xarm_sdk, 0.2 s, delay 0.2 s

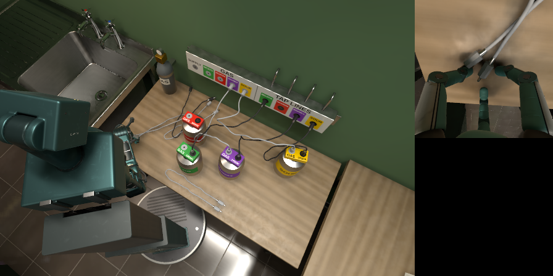R 412 77 16, 0 0 -100, -92 -39 0, 49, tips 0 -33 152, 28 16 152, -29 16 153. Base. Camera -214 -284 1293, 40 -6 -91, -19 -98 -2
arm.set_servo_cartesian([411.6, 77.0, 15.5, 180.0, 0.0, -66.9])
arm.set_gripper_position(282)
arm.move_thumb(0.0, -32.5, 152.4)
arm.move_index(28.5, 16.4, 152.5)
arm.move_middle(-28.5, 16.5, 152.5)
base.move(0.0, 0.0, 0.0)

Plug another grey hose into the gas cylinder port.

arm.set_servo_cartesian([418.0, 60.3, 16.4, 180.0, 0.0, -66.9])
arm.set_gripper_position(114)
arm.move_thumb(0.0, -19.4, 148.1)
arm.move_index(12.5, 7.3, 146.3)
arm.move_middle(-12.6, 7.4, 146.3)
base.move(0.1, 0.0, 0.0)
